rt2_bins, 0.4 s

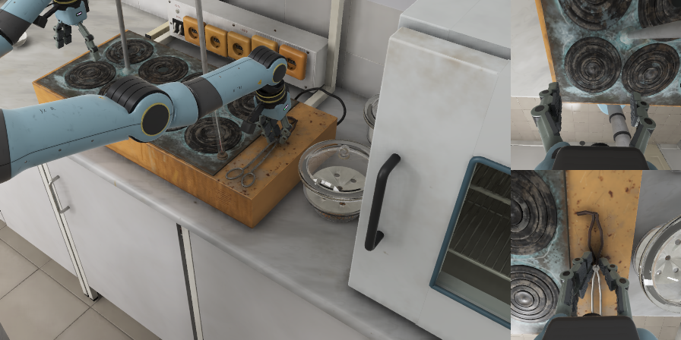R 710 -328 967, 22 1 -97, 6 -100 1, 12. L 615 241 1040, 0 0 -100, 0 -100 0, 104. Camera -156 -922 1834, 58 45 -68, 60 -80 -1

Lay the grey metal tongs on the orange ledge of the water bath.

0 128 128 128 129 127 128 238 128 128 128 128 128 128 0
